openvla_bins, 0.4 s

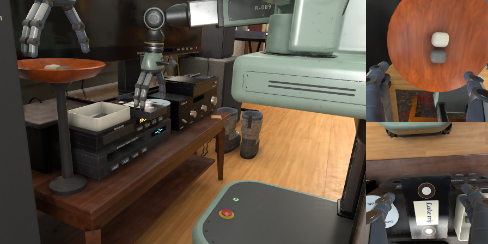R -101 -77 950, -7 94 32, -46 26 -85, 118, tips 0 -68 147, 12 68 148, -12 68 148. L -268 -161 637, -4 95 30, 46 -25 85, 126, tips 0 75 145, 12 -74 147, -12 -74 147. Camera 417, 4 -95 -30

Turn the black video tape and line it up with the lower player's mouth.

128 129 128 128 128 128 254 128 128 128 128 128 128 128 128 128 128 128 128 128 128 128 255 128 128 128 128 128 128 128 128 128
